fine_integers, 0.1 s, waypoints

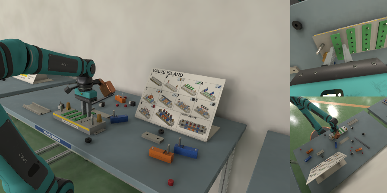R 352 49 71, -1 0 -100, 22 98 0, 25. Camera -385 -568 469, 88 37 -31, 40 -92 4
35240,4946,7108,-3500,-31166,32,2491

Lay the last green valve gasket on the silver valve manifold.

35256,4968,6737,-3504,-31191,26,1392
